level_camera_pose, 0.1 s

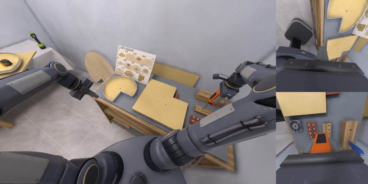R 499 491 332, -1 100 0, 47 0 88, 42. L -252 449 319, 41 91 11, 52 -33 79, 0. Base. Head -14 52. Camera 739, 0 79 62, 100 0 0
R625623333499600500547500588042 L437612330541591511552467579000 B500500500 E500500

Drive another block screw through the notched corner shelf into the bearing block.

R637626330500600500547500588032
